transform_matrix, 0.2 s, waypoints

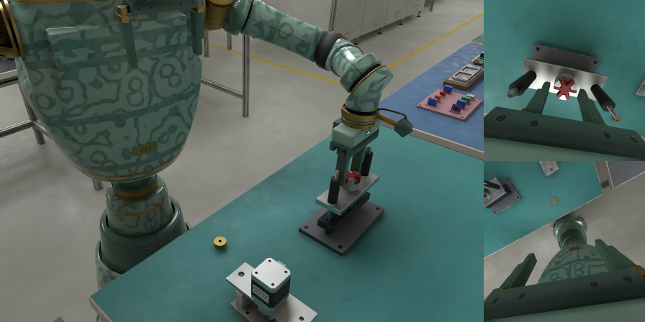R 284 23 391, 0 0 -100, 0 -100 0, 110. L 474 324 133, 1 -1 -100, 24 -97 1, 52. Base. Camera 913 -229 608, -70 45 -55, 54 84 0
right matrix: 1.000 0.000 -0.001 0.284 0.000 -1.000 0.000 0.023 -0.001 0.000 -1.000 0.391; gripper: 0.110
left matrix: 0.971 0.238 0.006 0.474 0.238 -0.971 -0.008 0.324 0.004 0.010 -1.000 0.133; gripper: 0.052
base: 0.000 0.000 0.000

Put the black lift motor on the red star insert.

right matrix: 1.000 0.000 0.000 0.284 0.000 -1.000 0.000 0.023 0.000 0.000 -1.000 0.391
left matrix: 0.971 0.238 0.005 0.474 0.238 -0.971 -0.009 0.324 0.003 0.010 -1.000 0.138
